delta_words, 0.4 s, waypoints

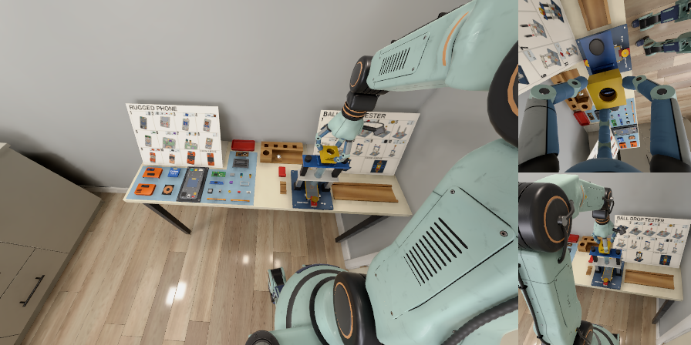R 252 454 391, 0 100 1, -75 0 -67, 58, tips 0 -37 146, 32 19 146, -32 18 146. Base. Camera 744, 0 84 55, 100 0 0

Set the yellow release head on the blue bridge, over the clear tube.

R left 1 down 3 tipaway 0 close 15t500509497i490493497m510493497 B500500500
